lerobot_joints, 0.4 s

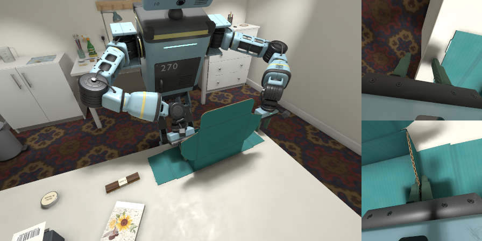R joints 102 33 -109 109 -138 66 -91, 514 -123 819, 49 3 -87, 7 -100 0, 3. L joints 95 55 -93 100 -104 74 -130, 479 317 812, 2 1 -100, 6 -100 0, 49. Torso joints 442. Base. Camera 954 -304 1391, -74 27 -62, 36 93 -2
{"right_j1.pos": 102.3, "right_j2.pos": 32.6, "right_j3.pos": -109.4, "right_j4.pos": 109.0, "right_j5.pos": -138.4, "right_j6.pos": 66.1, "right_j7.pos": -91.0, "right_grip.pos": 2, "left_j1.pos": 94.7, "left_j2.pos": 55.5, "left_j3.pos": -93.4, "left_j4.pos": 100.0, "left_j5.pos": -104.3, "left_j6.pos": 73.9, "left_j7.pos": -129.7, "left_grip.pos": 44, "t1.pos": 441.6, "forward.pos": 0.0, "left.pos": 0.0, "turn_left.pos": 0.0}

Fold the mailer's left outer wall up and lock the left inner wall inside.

{"right_j1.pos": 101.4, "right_j2.pos": 32.7, "right_j3.pos": -110.0, "right_j4.pos": 108.3, "right_j5.pos": -140.0, "right_j6.pos": 65.1, "right_j7.pos": -90.7, "right_grip.pos": 0, "left_j1.pos": 94.7, "left_j2.pos": 53.3, "left_j3.pos": -93.4, "left_j4.pos": 100.2, "left_j5.pos": -105.1, "left_j6.pos": 74.6, "left_j7.pos": -127.2, "left_grip.pos": 45, "t1.pos": 440.7, "forward.pos": 0.0, "left.pos": 0.1, "turn_left.pos": 0.0}
